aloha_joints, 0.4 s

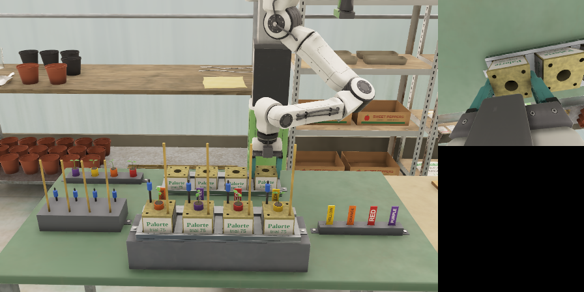R joints -62 56 109 118 -51 -91 -62, 630 -57 65, 0 0 -100, 2 -100 0, 75. Torso joints 584. Base. Camera 1905 -155 738, -91 -4 -41, -5 100 0
[-1.088, 0.974, 1.907, 2.058, -0.896, -1.590, -1.090, 0.79, 0.584, 0.000, 0.000, 0.000]

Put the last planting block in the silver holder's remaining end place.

[-1.090, 0.967, 1.917, 2.043, -0.886, -1.578, -1.083, 0.91, 0.584, 0.000, 0.000, 0.000]
